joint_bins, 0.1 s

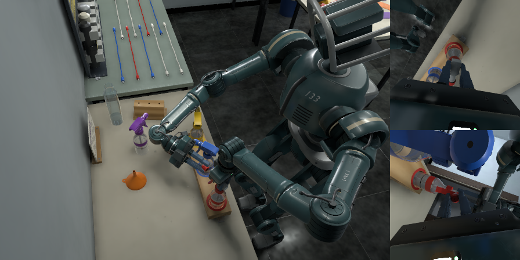R joints 67 3 -77 36 -37 98 -44, 455 61 180, -67 71 -21, -49 -21 84, 19. L joints 102 41 -107 113 -85 78 4, 415 150 187, 1 0 -100, 91 42 1, 20. Torso joints 394. Base. Camera 678 589 1087, -20 -60 -78, -96 27 4

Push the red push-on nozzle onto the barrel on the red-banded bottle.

128 128 128 128 128 128 128 0 128 128 128 128 128 128 128 1 128 128 128 128
